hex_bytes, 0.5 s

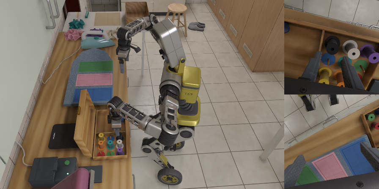R -81 868 1128, 0 100 0, -18 0 -98, 110. L -108 1044 778, 0 100 0, 8 0 -100, 40. Base. Camera 1128, 2 70 71, 100 -3 0

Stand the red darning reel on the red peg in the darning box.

800800800800800800000774491804800800800A34800800800
